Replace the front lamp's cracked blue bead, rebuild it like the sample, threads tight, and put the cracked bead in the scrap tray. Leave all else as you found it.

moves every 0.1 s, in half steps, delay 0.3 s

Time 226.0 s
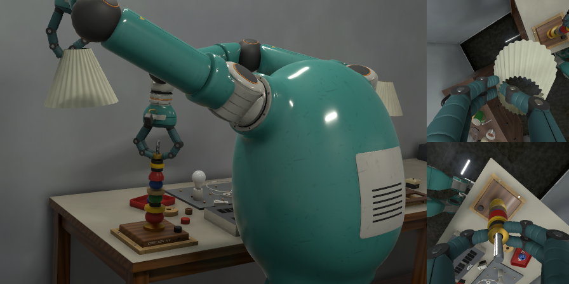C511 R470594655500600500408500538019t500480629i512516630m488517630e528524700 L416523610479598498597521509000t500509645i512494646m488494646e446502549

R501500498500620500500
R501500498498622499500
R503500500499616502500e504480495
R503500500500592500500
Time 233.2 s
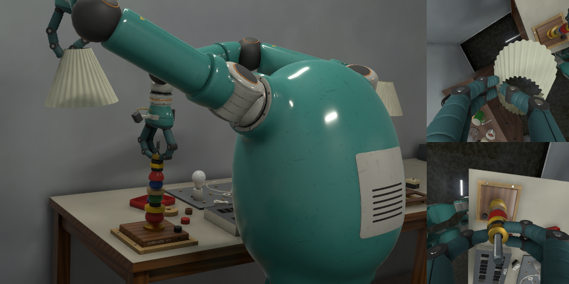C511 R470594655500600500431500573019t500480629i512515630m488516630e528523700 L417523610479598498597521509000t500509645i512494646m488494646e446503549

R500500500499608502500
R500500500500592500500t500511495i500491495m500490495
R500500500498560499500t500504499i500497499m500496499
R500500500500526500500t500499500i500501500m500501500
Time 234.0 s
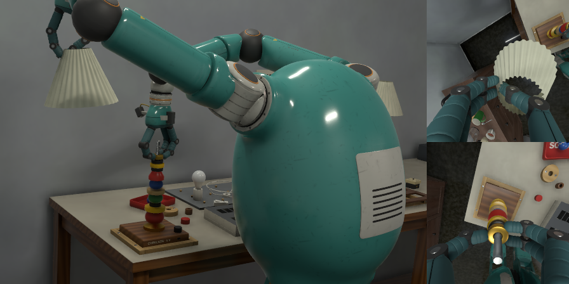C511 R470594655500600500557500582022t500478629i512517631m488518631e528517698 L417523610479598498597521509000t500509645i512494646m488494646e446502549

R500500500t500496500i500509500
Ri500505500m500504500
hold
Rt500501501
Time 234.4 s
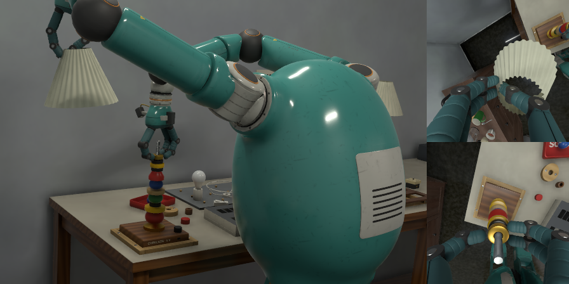C511 R470594655500600500557500582033t500473629i512523631m488523631e528517698 L416523610479598498597521509000t500509645i512494646m488494646e446502549

R500500500500492500500
R500500500500478500500
R500500500500442500500e500504503
R498500499500408500500 Lt500493498m500506498
R498500499500390500500
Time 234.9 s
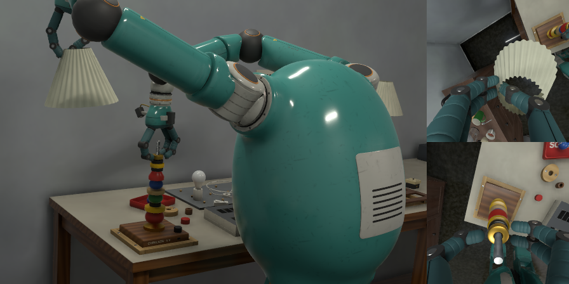C511 R470594655500600500555500583036t500473629i512526631m488526631e528517698 L416523610479598498597521509000t500509645i512494646m488494646e446502549

R501500498500386500500e500516507
R501500498502386501500
R501500498502388501500
R500500500500388500500
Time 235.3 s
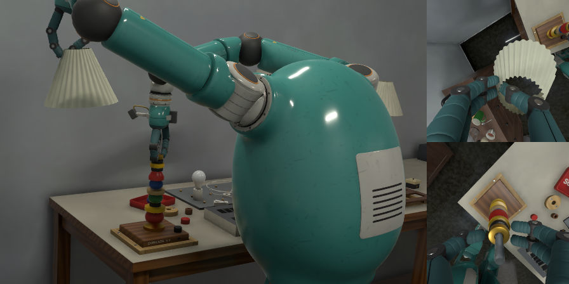C511 R469594655500600500499500600036t500473630i512526631m488526631e528520699 L416523610479598498597521509000t500509645i512494646m488494647e446502549

R500500500500386500500e499510504
R500500500500386500500
R503500500503386500500
R503500500502386501500
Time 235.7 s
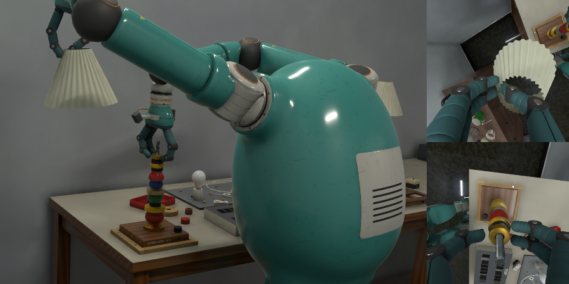C511 R470594654500600500432500573036t500473630i512526631m488526631e528524700 L417523610479598498597521509000t500509646i512494646m488494647e446502549

R500500500500386500500e500508503
R500500503501386498500
R500500500502386501500
R500500500500386500500
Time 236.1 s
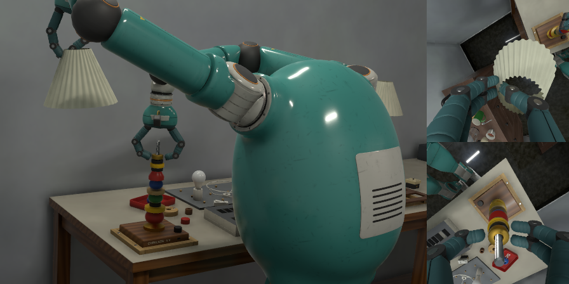C511 R470594654500600500401500486036t500473630i512526631m488526631e527527701 L416523610479598498597521509000t500509646i512494646m488494647e446503549

R502500501501386498500e502506501
R502500501502388501500
R500500500502386501500
R499500502500386500500e499506502
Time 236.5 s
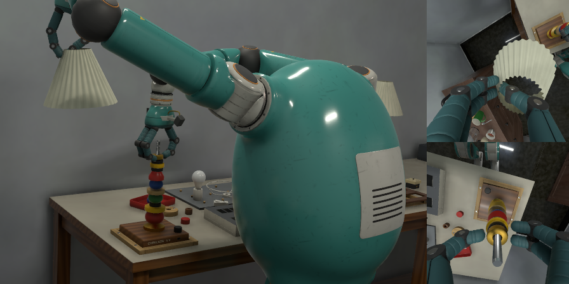C511 R470594654500600500436500423036t500473630i512526631m488526631e527529702 L416523610479598498597521509000t500509646i512494646m488494647e446503549

R499500502501386498500
R499500502503388500500
R499500502502386501500
R499500502500386500500e502504501
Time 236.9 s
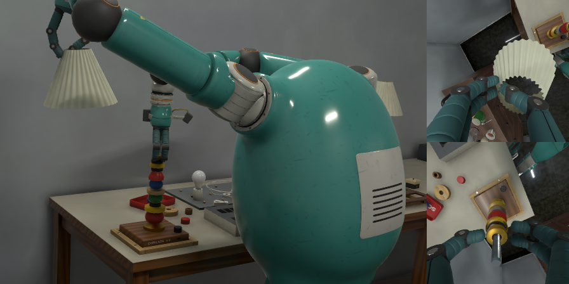C511 R470594655500600500526500404036t500473630i512526631m488526631e528531702 L417523610479598498597521509000t500509646i512494646m488494647e446502549

R499500502500386500500t500504500i500496500m500496500
R498500499500386500500t500505500i500495500m500495500
R498502499501392498500i500495500m500495500
R497500500502414501500t500503500i500495500m500495500e498498499
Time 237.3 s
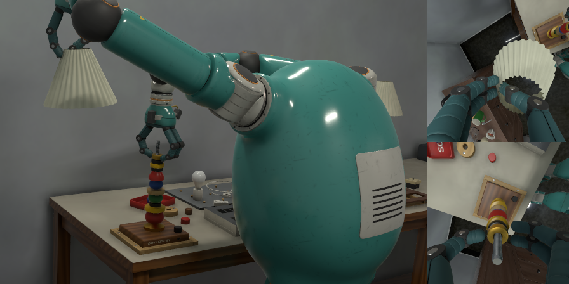C511 R470594655500600500590500456036t500473630i512526631m488526631e527532702 L417523610479598498597521509000t500509646i512494646m488494647e446502549

R500498500502442501500t500497500i500495500m500495500
R500498500500470500500i500495500m500495500
R500500500500490500500i500495500m500501500
Rt500501500i500499500m500499500
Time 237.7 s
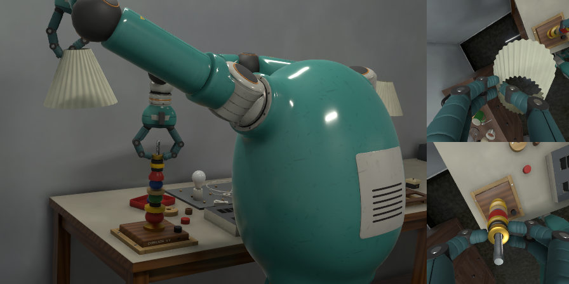C511 R469594655500600500595500530026t500478630i512521631m488520631e527533702 L416523610479598498597521509000t500509646i512494646m488494647e446502549

Rt500508497i500496498m500495498
Rt500513494i500492495m500490495
Rt500516491i500488493m500487493
Rt500513493
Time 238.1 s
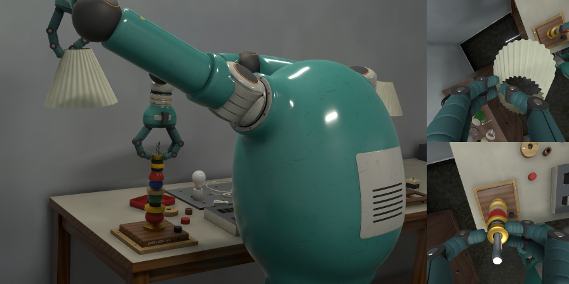C511 R470594655500600500590500543026t500475630i512517631m488519631e527533702 L417523610479598498597521509000t500509646i512494646m488494647e446502549

Ri500489496m500488495
Rt500509496i500492497m500490496
hold
Lt500492496i500504498
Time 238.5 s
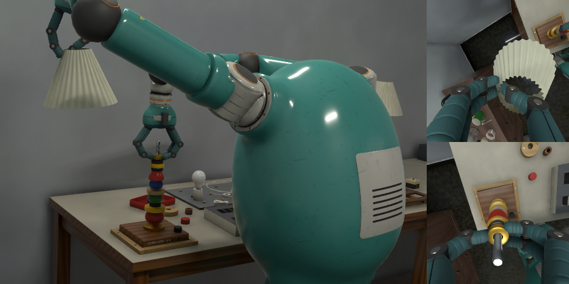C511 R470595655500600500591500542019t500480628i512516630m488517630e527533702 L417523610479598498597521509000t500509646i512494646m488494647e446502549

hold
hold
R500498500500550500500
R500498500500600500500
R500500500499618502500e502492501
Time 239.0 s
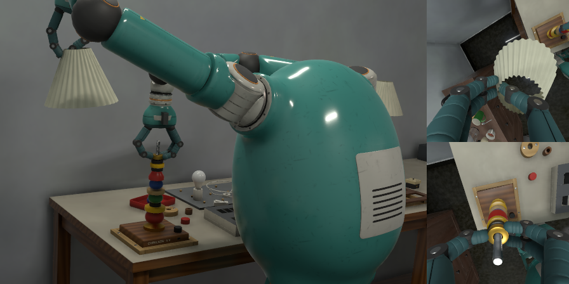C511 R470594655500600500591500542019t500480629i512516630m488517630e527533702 L417523610479598498597521509000t500508645i512493647m488494647e446502549

R500500500497620500500
R501500498498620499500t500511495i500490496m500489495
R501500498498620499500t500512494i500489495m500488494e500490497
R501500498500620500500t500514493i500488494m500487494
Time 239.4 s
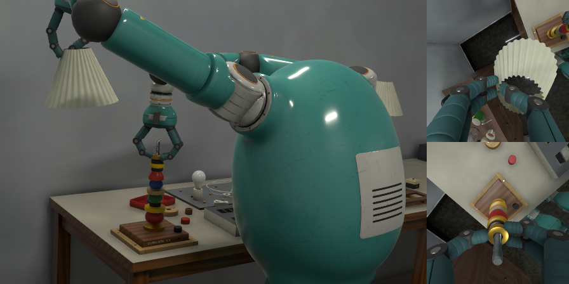C511 R470594655499600500597501475019t500480629i512516630m488517630e527533702 L417523610479598498597521509000t500508645i512493647m488494647e446502549

R501500498500620500500
R501500498498620499500e500492500
R501498498497620500500
R502498497500620500500
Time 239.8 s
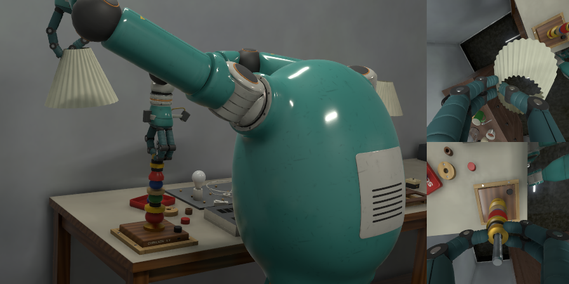C511 R470595655500600500540500409019t500480629i512515630m488516630e527531702 L416523610479598498597521509000t500508645i512493647m488494647e446502549

R501500496500620500500e499488494
R500500497500620500500
R500500497497620500500
R500500497497620500500e500488497
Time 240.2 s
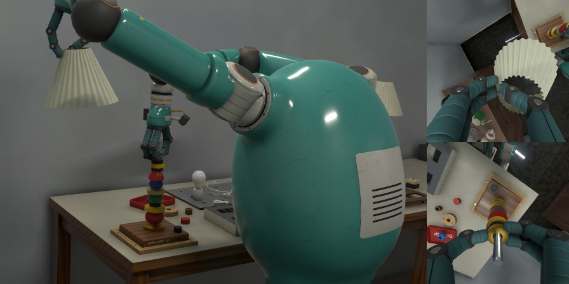C511 R470595655500600500454500411019t500480629i512515630m488516631e527530702 L416523610479598498597521509000t500508645i512493647m488494647e446503549

R500500497500622500500
R500500497500622500500
R500500497499620502500e501486496
R500500497497620500500
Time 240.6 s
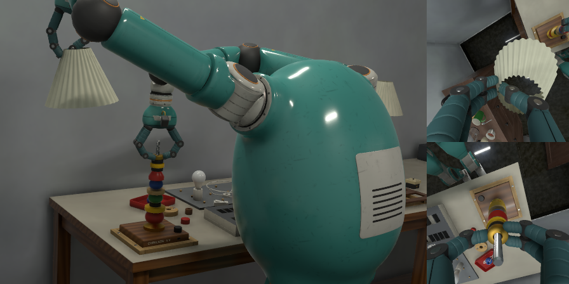C511 R470595655500600500405500470019t500480629i512515630m488516631e527527701 L416523610479598498597521509000t500508645i512493647m488494647e446502549

R500500497498620499500
R500500497498620499500e499482494
R501500498500620500500
R500500500500620500500
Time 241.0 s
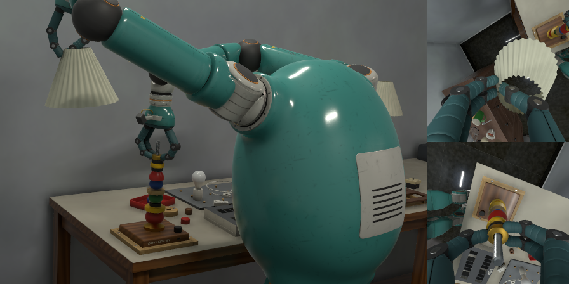C511 R470595655500600500424500565019t500480629i512515630m488516630e528524700 L417523610479598498597521509000t500508645i512493647m488494647e446502549

R500500500500618500500e502480491
R500500500499610502500t500512494i500490495m500488494
R500500500500594500500t500509495i500492496m500491496
R500500500500560500500t500503499i500497499m500497499
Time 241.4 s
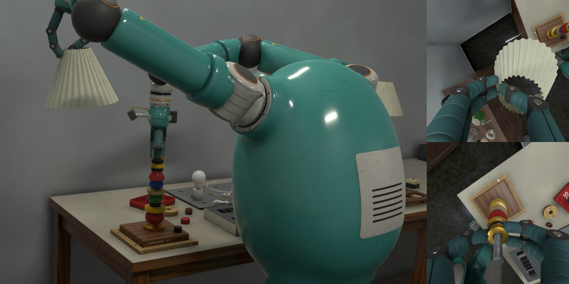C511 R469595655500600500491500600019t500480629i512515630m488516630e527521699 L416523610479598498597521509000t500508645i512493647m488494647e446503549

R500500500500526500500t500499500i500501500m500501500
Rt500498500i500502500m500502500
Rt500497500i500503500m500503500
R500502500500500500500t500496500i500504500m500504500
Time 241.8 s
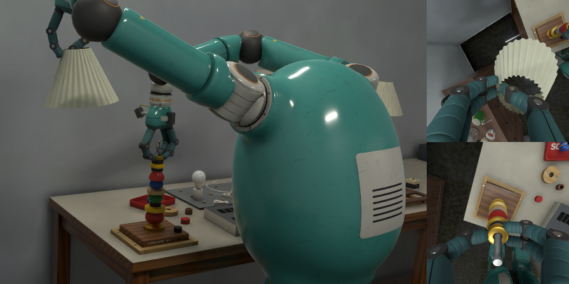C511 R470595655500600500556500583020t500479629i512516631m488517631e528518698 L416523610479598498597521509000t500508645i512493647m488494647e446502549

Rt500493500i500510500m500508500
R500500500t500497500i500508500
Ri500505500m500504500
hold
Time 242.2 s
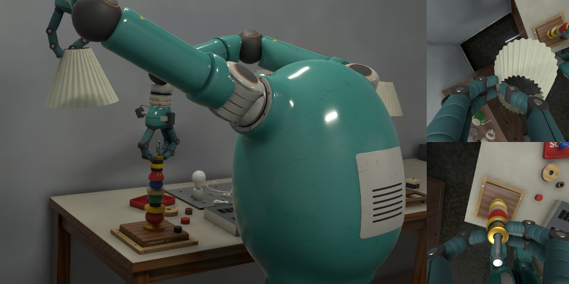C511 R470595655500600500557500582026t500476629i512519631m488520631e528518698 L416523610479598498597521509000t500508645i512493647m488494647e446502549

R500500500500492500500
R500500500500452500500
R498500499500410500500e499510504
R498500499500390500500
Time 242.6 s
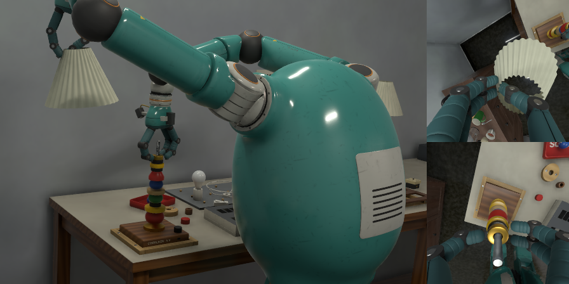C511 R470595655500600500557500582036t500473629i512526631m488526631e528518698 L417523610479598498597521509000t500508645i512493647m488494647e446502549

R500498497502386501500
R501498498502384501500
R501500498500384500500e500512503
R501502498501386498500
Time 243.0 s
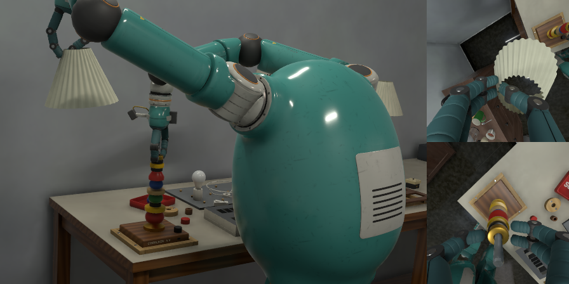C511 R469595655500600500495500600036t500473629i512526631m488526631e527520699 L416523610479598498597521509000t500508645i512493647m488494647e446503549

R500500500502386501500
R500502500500384500500
R502500501500384500500e499510504
R503500500502384501500
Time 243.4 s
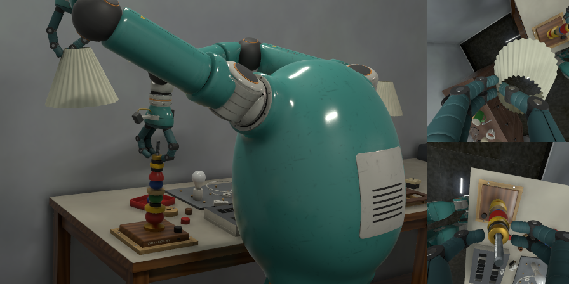C511 R470595654500600500421500561036t500473629i512526631m488526631e527523700 L417523610479598498597521509000t500508645i512493647m488494647e446502548

R503498500502386501500
R502500501501386498500e499508502
R502500501501384498500
R500500500502384501500
